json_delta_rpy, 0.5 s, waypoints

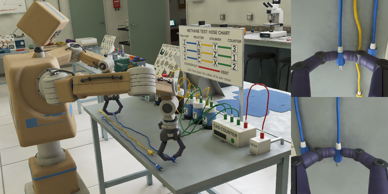R 432 -340 18, 3 3 -100, 100 -1 3, 8, tips 0 -15 130, 0 10 131. L 433 333 17, 3 -3 -100, -100 9 -3, 7, tips 0 14 130, 0 -10 131. Base. Camera -147 -1363 629, 41 87 -28, 89 -44 -7

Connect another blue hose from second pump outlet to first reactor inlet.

{"right": {"position": {"x": 13.1, "y": 49.3, "z": 40.0}, "rotation": {"roll": 13.7, "pitch": -9.7, "yaw": -6.2}, "grip": 0.00, "thumb": {"thumb_x": 0.0, "thumb_y": 10.1, "thumb_z": -6.0}, "index": {"index_x": 0.0, "index_y": -16.1, "index_z": -9.9}}, "left": {"position": {"x": 13.7, "y": -40.2, "z": 40.0}, "rotation": {"roll": -14.6, "pitch": -9.0, "yaw": 7.6}, "grip": 0.00, "thumb": {"thumb_x": 0.0, "thumb_y": -10.1, "thumb_z": -6.1}, "index": {"index_x": 0.0, "index_y": 15.0, "index_z": -9.0}}, "base": {"forward": -0.6, "left": 0.2, "turn_left": 0.0}}
